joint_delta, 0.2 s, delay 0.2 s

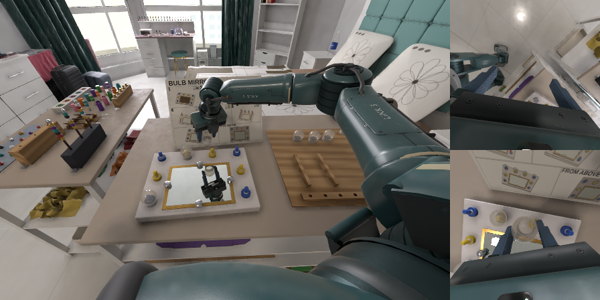R joints 94 38 -103 84 -99 65 47, 597 -200 935, 33 3 -94, 5 -100 -2, 48. L joints 132 80 -108 128 111 -104 144, 311 322 1086, 1 0 -100, 100 7 1, 110. Torso joints 391. Base. Head -26 42. Camera 104 -37 1326, 67 -33 -67, -44 -90 0

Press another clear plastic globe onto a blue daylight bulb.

R472326532334527496410486 B500500500
